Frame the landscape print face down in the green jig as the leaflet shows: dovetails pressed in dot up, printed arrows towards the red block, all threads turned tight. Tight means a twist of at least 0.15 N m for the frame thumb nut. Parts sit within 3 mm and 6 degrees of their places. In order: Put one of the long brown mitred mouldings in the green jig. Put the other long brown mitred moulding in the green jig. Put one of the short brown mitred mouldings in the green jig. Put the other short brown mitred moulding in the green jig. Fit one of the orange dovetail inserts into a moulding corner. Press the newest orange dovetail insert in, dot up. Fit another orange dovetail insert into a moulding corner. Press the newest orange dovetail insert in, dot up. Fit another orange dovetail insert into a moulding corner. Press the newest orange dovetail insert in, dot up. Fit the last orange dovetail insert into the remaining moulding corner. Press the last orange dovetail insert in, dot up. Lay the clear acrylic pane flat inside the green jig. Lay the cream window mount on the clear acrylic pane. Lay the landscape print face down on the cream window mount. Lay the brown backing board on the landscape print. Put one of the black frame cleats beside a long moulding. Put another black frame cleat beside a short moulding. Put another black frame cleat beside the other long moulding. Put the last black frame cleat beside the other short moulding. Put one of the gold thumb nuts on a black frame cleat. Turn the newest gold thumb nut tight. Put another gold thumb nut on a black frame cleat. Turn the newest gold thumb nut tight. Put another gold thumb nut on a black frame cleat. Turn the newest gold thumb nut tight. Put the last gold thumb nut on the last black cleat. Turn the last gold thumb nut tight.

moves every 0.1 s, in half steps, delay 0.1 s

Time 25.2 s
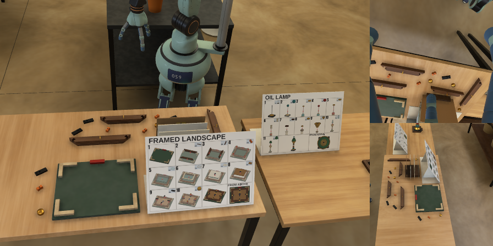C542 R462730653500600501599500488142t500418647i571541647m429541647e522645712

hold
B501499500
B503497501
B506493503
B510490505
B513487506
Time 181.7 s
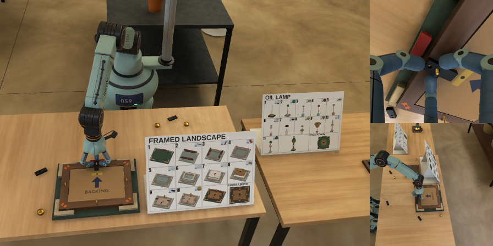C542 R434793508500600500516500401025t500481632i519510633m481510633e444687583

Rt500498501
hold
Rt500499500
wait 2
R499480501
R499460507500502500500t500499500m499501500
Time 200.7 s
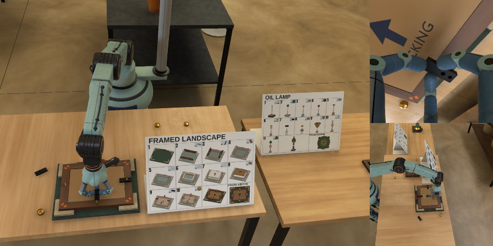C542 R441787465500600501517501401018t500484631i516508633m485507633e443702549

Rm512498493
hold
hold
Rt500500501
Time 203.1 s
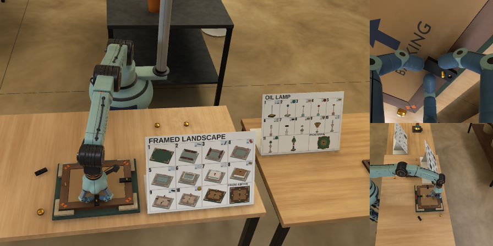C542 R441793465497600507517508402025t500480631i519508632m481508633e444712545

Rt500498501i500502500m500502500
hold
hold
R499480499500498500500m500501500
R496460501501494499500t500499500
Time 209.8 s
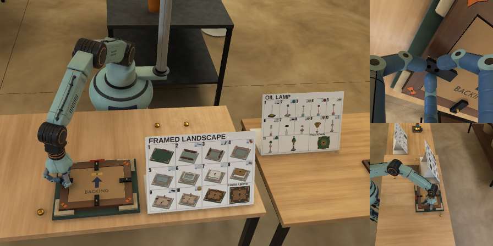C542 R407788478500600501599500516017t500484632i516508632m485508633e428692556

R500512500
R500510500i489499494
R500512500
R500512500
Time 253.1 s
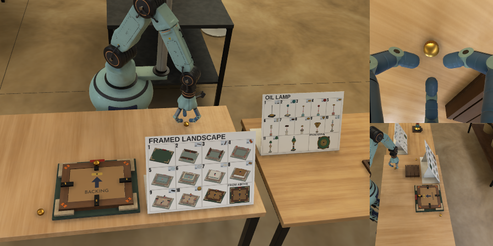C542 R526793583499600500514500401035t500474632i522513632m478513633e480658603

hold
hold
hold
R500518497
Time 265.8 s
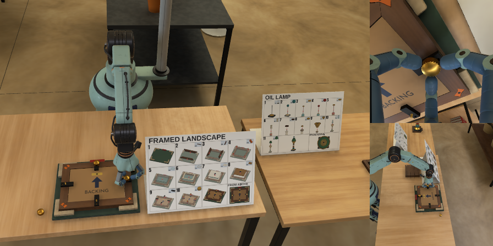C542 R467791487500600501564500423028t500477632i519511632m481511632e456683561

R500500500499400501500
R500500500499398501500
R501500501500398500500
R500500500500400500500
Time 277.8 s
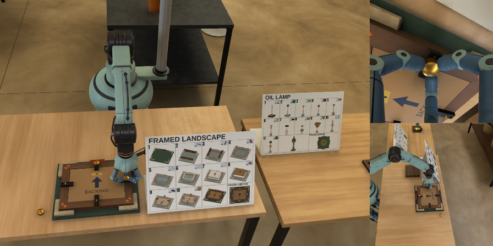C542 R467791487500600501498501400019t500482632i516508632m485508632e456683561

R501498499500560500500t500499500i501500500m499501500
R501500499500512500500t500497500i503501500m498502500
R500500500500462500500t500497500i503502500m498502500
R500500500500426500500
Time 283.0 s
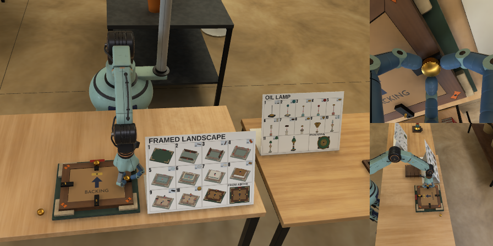C542 R467791487500600501571501430029t500478632i519511632m481511632e456683561

R500500500500400500500
R500500500500398500500
R500500500500400500500
R500500500500398500500
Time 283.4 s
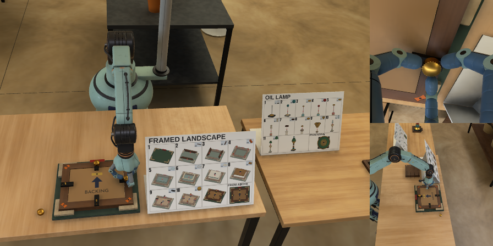C542 R467791487500600501600500499029t500477633i520511633m481512632e456683561

R500500500500398500500
R500500500500404500500t500505500i495497500m504498501
R500500500500418500500
R500500500500436500500m504497500
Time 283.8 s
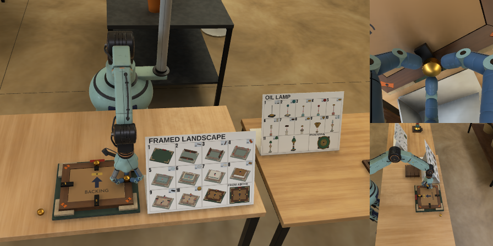C542 R467791487500600501573499568028t500479633i519511633m481511632e456683561

R500500500499466499500t500501499i497499498m502498498
Rt500504497i493495494m506496495
R500500500499498501500t500506496i491494493m508496494
Ri493494494
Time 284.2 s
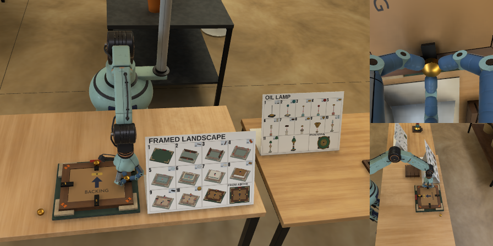C542 R467791487500600500550499587020t500482632i515510632m484509632e456683561

R500498500500500500500t500504497i494495495m507497496
R500498500500504500500i494495496m506498497
R500498500500518500500t500504498
R501498499500536500500
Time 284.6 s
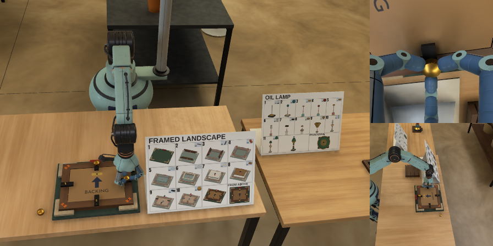C542 R467791487500600500550500587019t500482631i515509632m485509631e456683561

R500498500501564499500m505497497
R500498500501590499500t500503498
R500498500500602500500i493497496
R500498500500604500500t500504497i493496495
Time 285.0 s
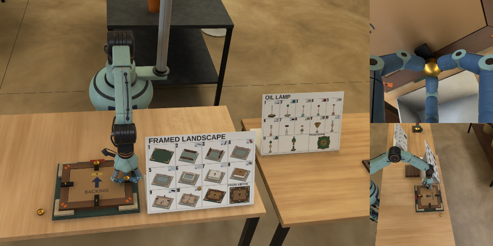C542 R467791487500600501584499555019t500482632i516508632m485509631e456683561

R500498500500604500500t500505497i492496495m506496496
R500498500500604500500
R500498500500604500500i491496495
R500498500500604500500
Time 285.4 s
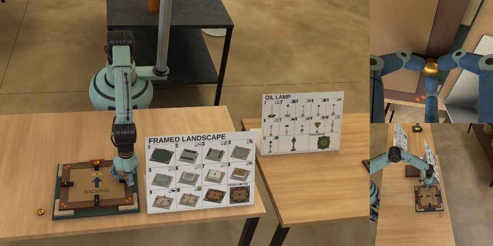C542 R467791487500600500598500479019t500482632i516508632m485509631e456683561

R500498500500606500500
R500498500500604500500
R500498500501604499500
R500498500500604500500
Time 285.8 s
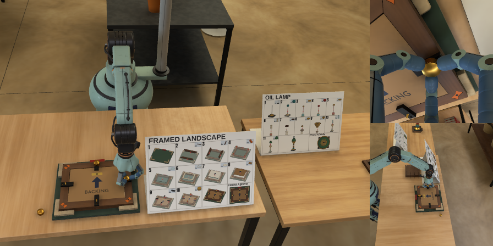C542 R467791487499600500554501416019t500482632i516508632m485509631e456683561

R500498500500606500500
R501498499499602499500t500504498i494497497m504497498
R500500500499584499500t500501499i498499499m501499499
R500498500500558500500t500499500i501501500m499501500
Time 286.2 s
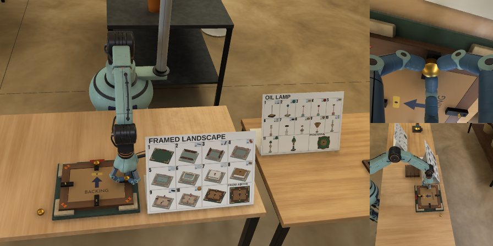C542 R467791487500600500479500402019t500482632i515508632m485509632e456683561

R500498500500512500500t500497500i503502500m498502500
R501500499500464500500t500497500m498502500
R500500500500428500500i502501500
R500502500500406500500i502501500
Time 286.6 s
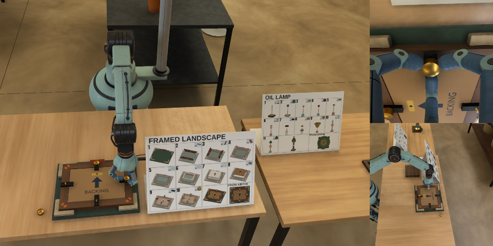C542 R467791487500600500468500405025t500479632i518509632m483510632e456683561

R500500500500398500500t500499500m498500500
R500500500501398501500i501501500
R500500500500400500500
R500500500500400500500
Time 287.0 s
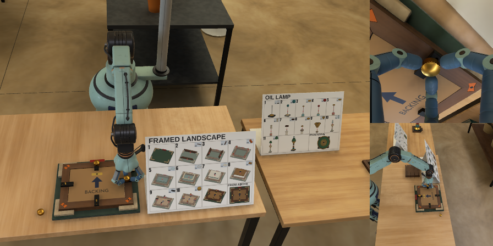C542 R467791487500600501540501408028t500478632i519510632m481511632e456683561

R500500500499400501500i500501500
R500500500499398501500
R500500500500398500500
R500500500500400500500
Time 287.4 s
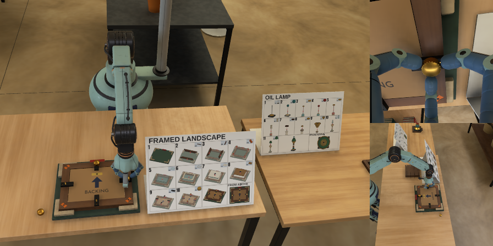C542 R467791487500600500593500462029t500478632i519511632m481511632e456683561

R500500500500400500500
R500500500500398500500
R500500500500398500500
R500500500500402500500t500505500i496497500m504498500
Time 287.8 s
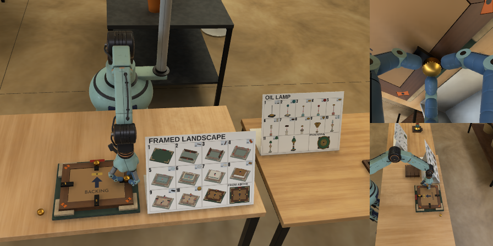C542 R467791487500600500593500537029t500477632i519512632m481511632e456683561

R500500500499418501500
R500500500499438501500i496497500
R500500500500466500500t500500499i498499499m502499499
R500500500500488500500t500504497i492495494m507496495
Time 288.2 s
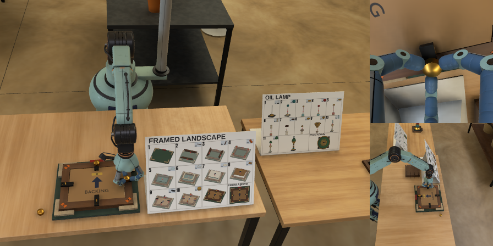C542 R467791487500600500554500584022t500482632i517510633m484509632e456683561

Rt500507495i489493491m511494492
Rt500506497i490493493m509495494
R500498500500504500500t500506497m509495495
R500498500500518500500m509496495
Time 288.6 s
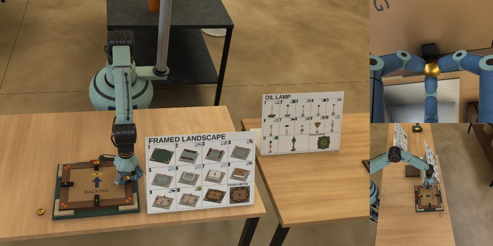C542 R467792487500600500549500587019t500483631i515509631m485508631e456683561

R500498500500536500500
R500498500500564500500t500505498i491495495m508496496
R500498500500590500500i492496495m507496496
R500498500500602500500i491496495
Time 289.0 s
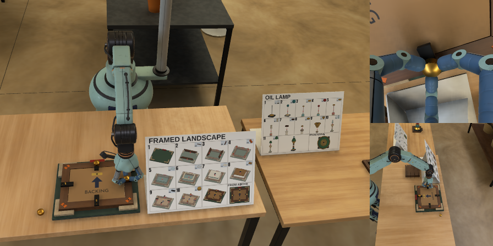C542 R467791487500600500572500569019t500483631i516508632m486509631e456683561

R500498500501606499500
R500498500501604499500t500506496m507495495
R500500500500604500500
R500498500500604500500t500505497
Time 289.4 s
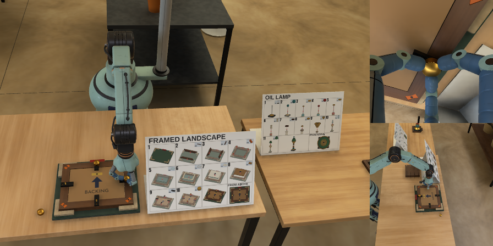C542 R467791487500600501600500499019t500483632i516509632m486509632e456683561

R500498500500604500500m506495496
R500498500500604500500
R500498500500604500500
R500498500500604500500i492496495
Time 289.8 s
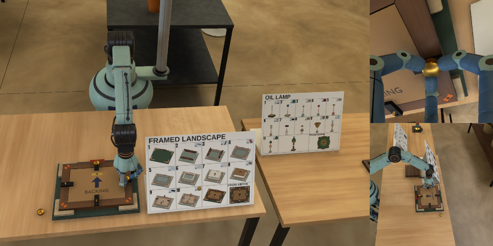C542 R467791487500600501570501428019t500482632i516509632m485508632e456683561

R500498500500604500500
R501498499500604500500m506496496
R501498499500600500500t500504498i494497497m505497497
R500498500499584499500t500501499i498499499m502499499
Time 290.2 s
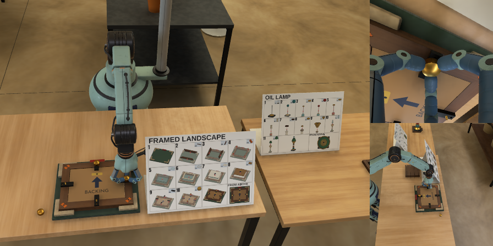C542 R467791487500600501497501400019t500482632i515509632m485508632e456683561

R500498500499560499500t500499500i501501500m499501500
R500500500500510500500t500497500i503502500m498502500
R500500500500462500500t500497500m497502500
R500500500500428500500i502501500
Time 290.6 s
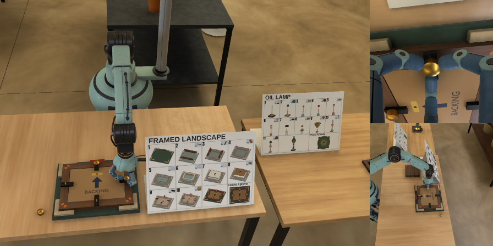C542 R467791487500600500459500409023t500480632i517510633m483509632e456683561

R500500500500408500500
R500500500500398500500t500499500i501501500m499501500
R500500500499398501500
R500500500499400501500
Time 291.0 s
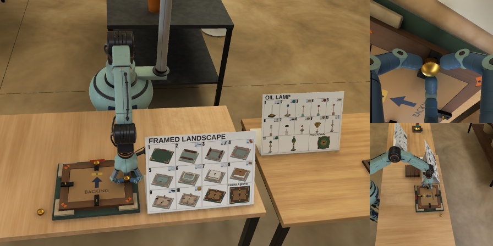C542 R467791487500600500522500402027t500478632i519511633m481511632e456683561

R500500500501398501500t500499501
R500500500501398501500
R500500500500398500500
R500500500500400500500
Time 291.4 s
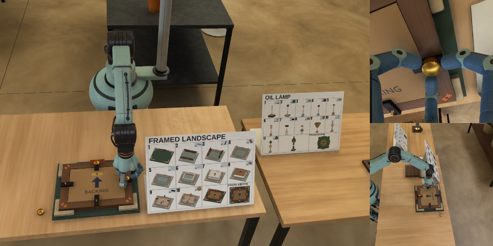C542 R467791487500600501584501445029t500477633i519511633m481511632e456683561

R500500500500400500500
R500500500500400500500
R500500500500398500500
R500500500500398500500
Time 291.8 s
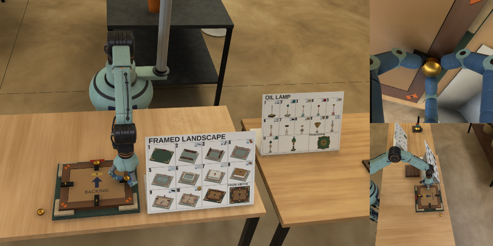C542 R467791487500600501598500518029t500477633i519511633m481511632e456683561

R500500500500402500500t500506500i496497500m504498500
R500500500499418501500
R500500500499438501500i496497500m504498500
R500500500500466500500t500504500i499500500m502499500
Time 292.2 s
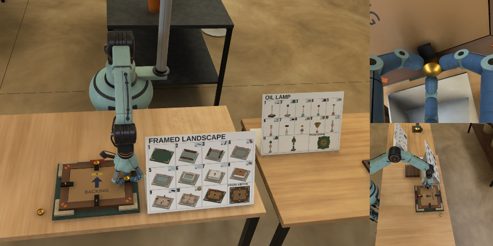C542 R467791487500600501562500578023t500481633i517510633m483510632e456683561

Rt500503497i494497496m505497496
R500500500500498500500t500511492i484490488m515491488
Rt500513490i481488484m519489485
Rm518490486
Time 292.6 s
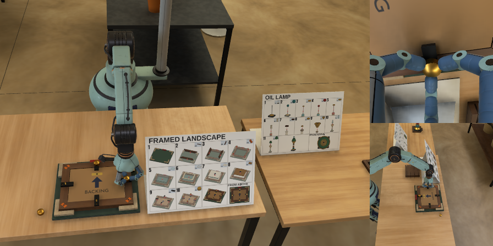C542 R467791487500600501549500587019t500483632i515509632m484509632e456683561

R501498499500504500500i483489486m518491487
R501498499500518500500
R500498500499534499500t500512492
R500498500499556499500
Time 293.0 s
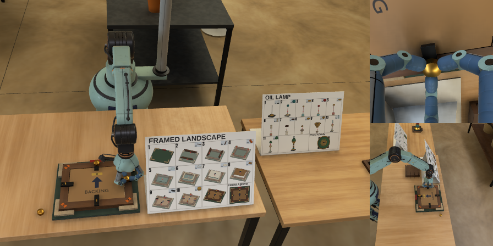C542 R467791487499600501554500584018t500484632i515509632m485509631e456683561

R500498500500574500500
R500498500500580500500t500513490i481489484m518489485
R500498500500580500500t500515489i479488482m520488483
R500498500501582499500t500516488i477487480m521487481
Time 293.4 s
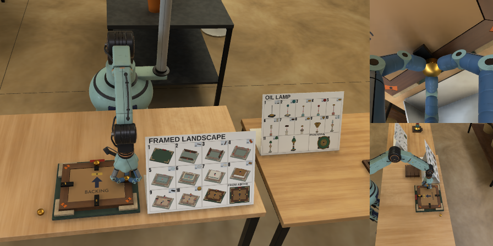C542 R467791487500600500588500547018t500483632i516508632m486509632e456683561

R500498500501584499500
R500498500500584500500
R501498499500584500500m521488482
R501498499500574500500
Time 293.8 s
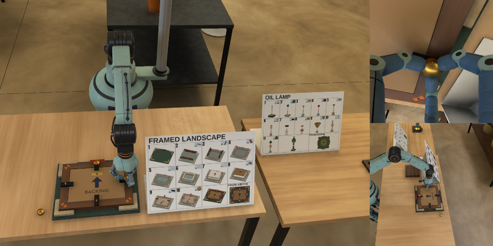C542 R467791487500600500599500486018t500483632i516508632m486509632e456683561

R501498499500562500500
R501498499500558500500
R501498499500558500500t500515489i477488481m520488483
R501498499500556500500
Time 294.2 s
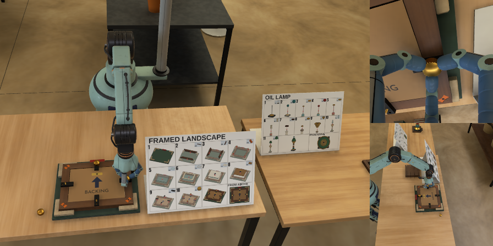C542 R467791487500600501580501439018t500483632i516508632m486509632e456683561

R501498499499556499500
R500498500499556499500
R500498500500554500500i476491481m518487484
R501500499500542500500
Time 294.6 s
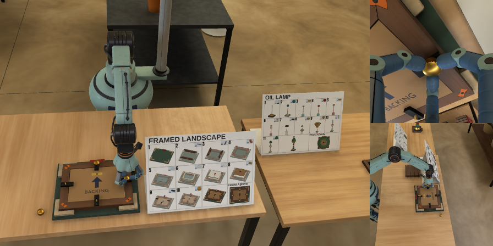C542 R467791487500600500548500412018t500483632i517506633m487510632e456683561

R503500500500528500500
R501498499500520500500t500515489i476492481m516486484
R500500500500500500500
hold
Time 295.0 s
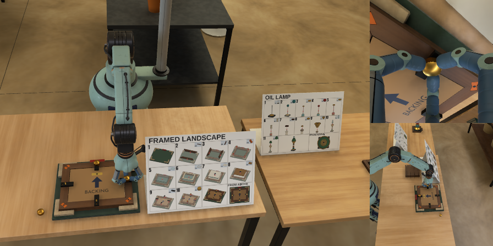C542 R467791487500600500525500403018t500483632i517506632m487510632e456683561

hold
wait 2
Rt500514490i477492482m516487485
Rt500507496i488496493m508492494
Rt500499500i499500500m501500500
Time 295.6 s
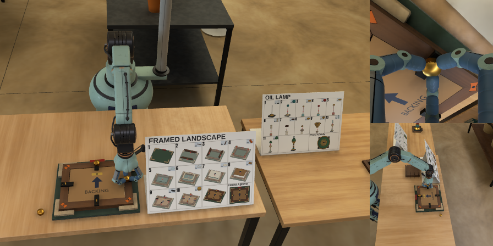C542 R467791487500600500529500404018t500483632i517506632m487510632e456683561

Rt500497500i502501500m498501500
Rt500496500i504502500m496502500
Rt500495500i504504500m494502500
Rt500496500i502504500
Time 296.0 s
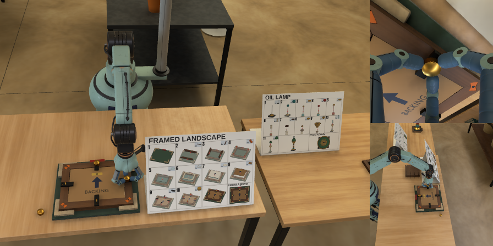C542 R467791487500600500528500404025t500479633i520508633m484511632e456683561

Rt500498500
Rm499500500
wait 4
R500502500
hold
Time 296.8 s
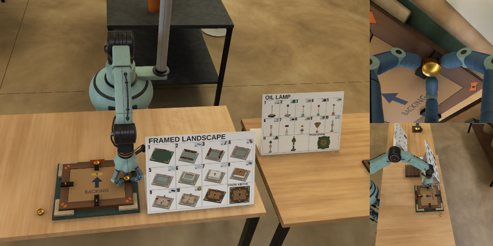C542 R467791487500600500528500404031t500476633i521511633m480512632e456683561

hold
R500496500
R501480501
R504464507499496499500t500498500i501502500m498501500
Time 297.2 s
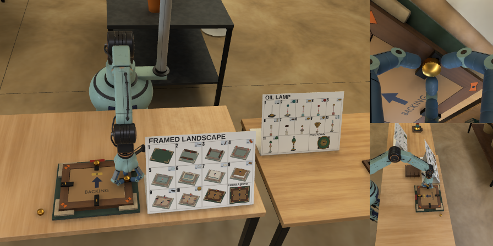C542 R467791487500600500528500404031t500476633i521511633m480512632e456683561

R512462527497484497500
R526470550494472494500
R550480574493458493500m499500500
R571488587492446494500
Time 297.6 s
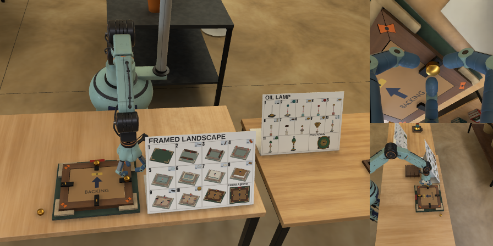C542 R471784495503600497543496410035t500475633i522513633m478513632e456675567

R591492584493440499500
R605494573494442503500
R611496562496442504500
R617500553497440506500
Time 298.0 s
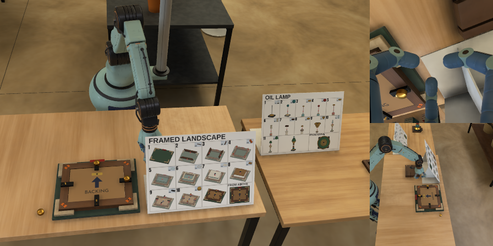C542 R492782512506600493577491437035t500474633i522513633m478513633e462666579

R618504543500442506500
R621506535500442506500
R626510525501440504500
R626512520501440504500
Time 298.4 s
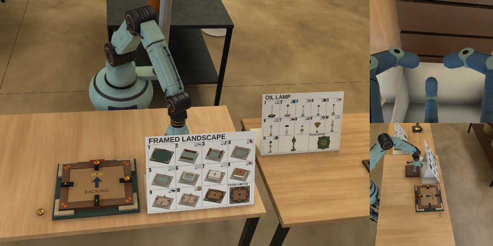C542 R519783521503600494597496478035t500474633i522513633m478513633e473667582

R627514518501440504500
R626516517501440504500
R626520517503440503500
R626522517503440503500
